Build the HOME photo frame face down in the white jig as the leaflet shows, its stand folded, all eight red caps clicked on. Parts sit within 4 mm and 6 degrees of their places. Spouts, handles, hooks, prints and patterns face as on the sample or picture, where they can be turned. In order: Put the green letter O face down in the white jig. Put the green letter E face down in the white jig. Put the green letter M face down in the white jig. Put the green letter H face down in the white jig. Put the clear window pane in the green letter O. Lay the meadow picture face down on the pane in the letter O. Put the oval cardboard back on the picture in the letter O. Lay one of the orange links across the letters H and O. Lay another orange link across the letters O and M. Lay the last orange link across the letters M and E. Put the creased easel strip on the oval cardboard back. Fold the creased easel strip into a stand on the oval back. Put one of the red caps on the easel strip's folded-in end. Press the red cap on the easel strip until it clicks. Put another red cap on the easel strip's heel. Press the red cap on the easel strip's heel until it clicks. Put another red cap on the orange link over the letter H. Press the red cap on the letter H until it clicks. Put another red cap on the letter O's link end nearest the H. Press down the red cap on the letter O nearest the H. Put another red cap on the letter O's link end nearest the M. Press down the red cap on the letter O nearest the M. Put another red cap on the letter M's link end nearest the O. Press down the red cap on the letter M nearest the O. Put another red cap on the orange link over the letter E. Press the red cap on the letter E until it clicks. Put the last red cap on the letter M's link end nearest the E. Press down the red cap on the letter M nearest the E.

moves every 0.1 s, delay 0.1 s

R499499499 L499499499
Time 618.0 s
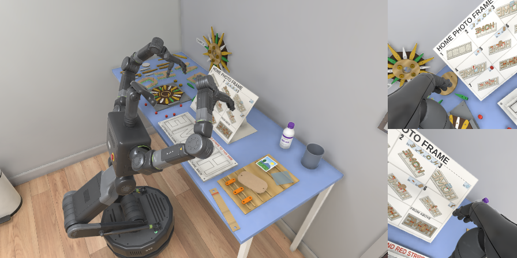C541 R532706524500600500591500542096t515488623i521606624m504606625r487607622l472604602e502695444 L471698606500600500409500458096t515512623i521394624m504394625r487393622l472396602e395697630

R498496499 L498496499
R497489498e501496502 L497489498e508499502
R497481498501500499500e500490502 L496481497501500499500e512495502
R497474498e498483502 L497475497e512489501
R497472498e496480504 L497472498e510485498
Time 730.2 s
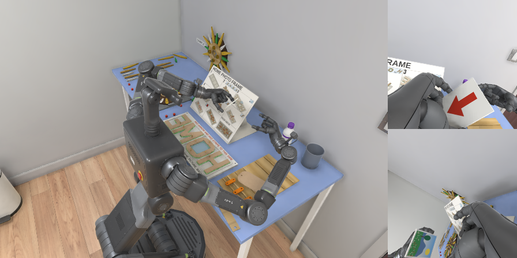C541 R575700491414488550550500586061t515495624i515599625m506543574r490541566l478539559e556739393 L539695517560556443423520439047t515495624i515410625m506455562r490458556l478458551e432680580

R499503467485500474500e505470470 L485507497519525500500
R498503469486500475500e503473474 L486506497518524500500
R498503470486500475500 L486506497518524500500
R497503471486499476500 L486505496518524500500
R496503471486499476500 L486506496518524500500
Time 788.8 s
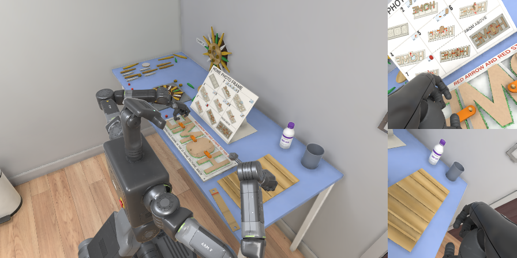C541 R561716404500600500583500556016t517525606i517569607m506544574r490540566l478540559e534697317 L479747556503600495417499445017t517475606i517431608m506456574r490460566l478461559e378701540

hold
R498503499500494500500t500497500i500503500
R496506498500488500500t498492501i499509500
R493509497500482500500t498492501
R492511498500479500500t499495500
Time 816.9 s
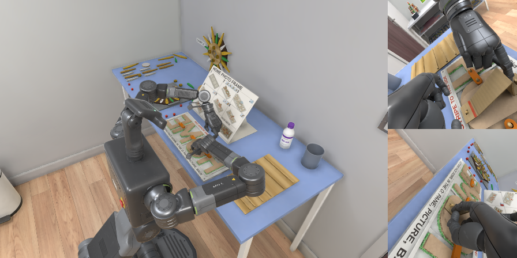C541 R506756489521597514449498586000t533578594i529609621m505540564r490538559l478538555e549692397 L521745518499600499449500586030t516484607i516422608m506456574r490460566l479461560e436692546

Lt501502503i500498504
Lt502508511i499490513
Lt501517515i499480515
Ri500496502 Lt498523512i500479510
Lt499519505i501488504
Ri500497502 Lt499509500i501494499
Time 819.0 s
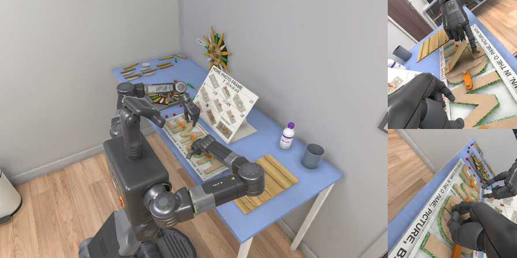C541 R506756489521597514449498586000t533578594i528610621m505540564r490538559l478538555e549691397 L491747548500600499431500572020t515478624i515430625m506456574r490460566l479461560e405696548

L458501541500490500500t500497500i500501500m499500500r500499500l500499500
L459501540501491501500t500494499i500504499
L458501541501491501500t500498500i499495501m500500501r500500501l500501501
Ri501497501 L460502539501491500500l500501500
L462502537500491500500
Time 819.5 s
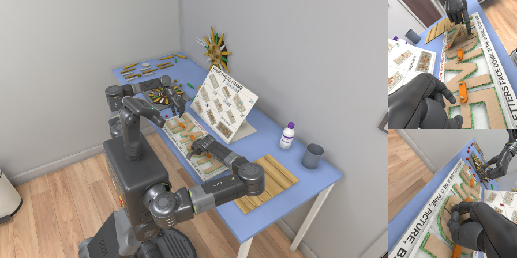C541 R506756489521597514449498586000t533578594i528610621m505540564r490538559l478538555e549691397 L470749569500600500420500560014t515474624i515434625m506456574r490459566l479461560e390698545

L467501532500493500500
L471500528500494500500
L476500523501495501500
L481500519501495501500
L489500510
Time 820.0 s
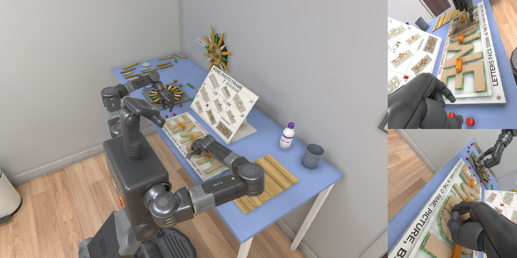C541 R506756489521597514449499586000t533578594i528610621m505540564r490538559l478538555e549691397 L454750584500600500414500551015t515474624i515432626m506456574r490459566l478461560e384699543

L495499504
hold
Ri502497501
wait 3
Ri501497501 L501499498
hold
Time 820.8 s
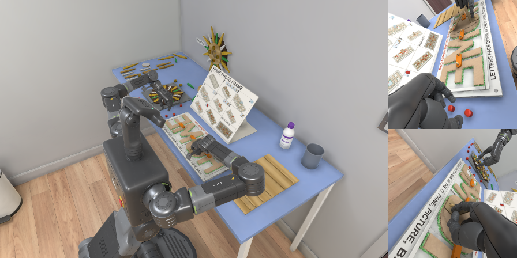C541 R506756489521597514449498586000t533578594i529610621m505540564r490538559l478538555e549691397 L452750586500600500413500549015t515474624i515432626m506456574r490459566l478461560e384699543

hold
hold
L500509499
L499520499
L499527499
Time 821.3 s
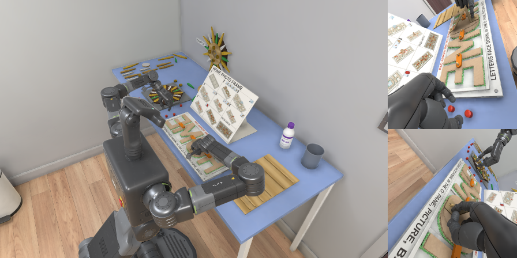C541 R506756489521597514449499586000t533578594i529610621m505540564r490538559l478538555e549691397 L453751586500600500413500549015t515474624i515432626m506456574r490459566l478461560e384699543

L500525499
L500520499
L500515499
L500508499
hold
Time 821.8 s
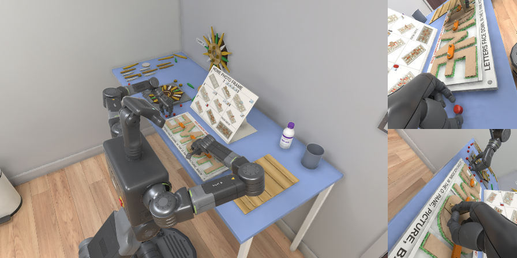C541 R506756489521597514449499586000t533578594i529610621m505540564r490538559l478538555e549691397 L452763586500600500413500549015t515474624i515432626m506456574r490459566l478461560e385701543

hold
Lt500498500i500503500
Lt500496500i500505500
Li500506500
Lt500497501i500506500
Ri500497502 Lt500497501i501506500
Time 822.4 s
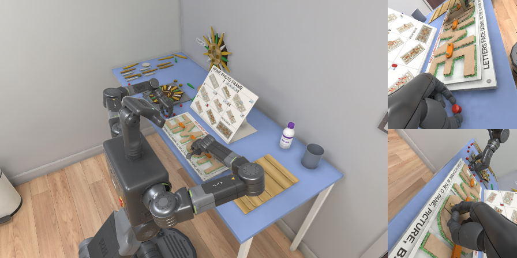C541 R506756489521597514449499586000t533578594i529610621m505540564r490538559l478538555e549691397 L452763586500600500413500549010t515471624i515436626m506456574r490459566l478461560e385701544

Lt500496500i501507500
Lt500494500i501507500
Ri501498501 Lt500494498i501506498m500500499r500500499
Lt501489496i502511495m500500497r500500497l500499498
Ri501497501 Lt502483494i503516493l501500497
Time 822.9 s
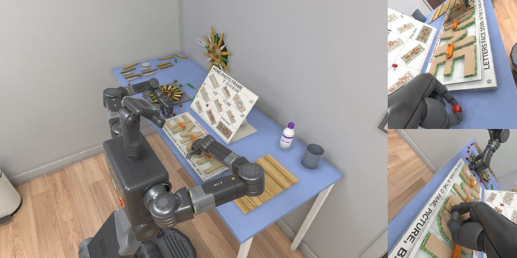C541 R506756489521597514449499586000t533578594i529610622m505540564r490538559l478538555e549691397 L452763586500600500413500549005t515468625i516441627m506456574r490459566l478461560e385701544

Lm500500497r500500497l501499497
Lt501484495i502516494m500500497r500500497l501499497
L500497499m500500497r500500497
Ri501498500 L500490499m500500497r500500497l500500498
L501481499
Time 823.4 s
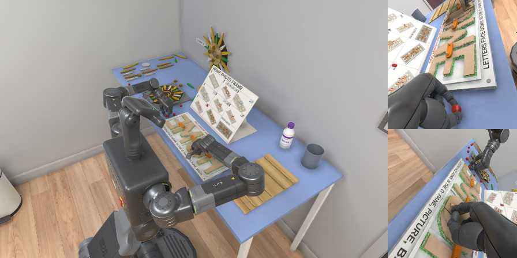C541 R506756489521597514449498586000t533578594i529610622m505540564r490538559l478538555e549691397 L452763586500600500413500549003t515467624i516442625m506456569r490459561l479460555e385701544

L501472498t502484495m500500497r500499497l500500498
Ri501497500 L503466496
L512464487500501500500m500500497r500499498l500499498
L522468476500502500500
L532478467500504500500m500499497r500499498
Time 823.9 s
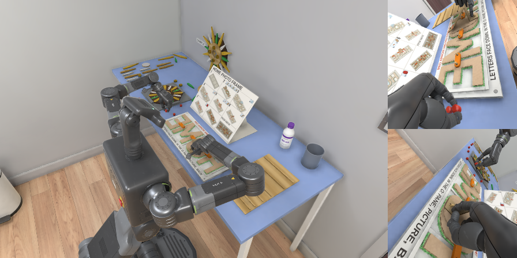C541 R506756489521597514449499586000t533578594i529610621m505540564r490538559l478538555e549691397 L454750584500600500413500549004t515467624i516442625m506456565r490459558l479460552e384700543

L538488461500504500500
L541496458500504500500
L540498458500504500500
Ri501497502 L539499459500505500500e516496507
L540499459500505499500
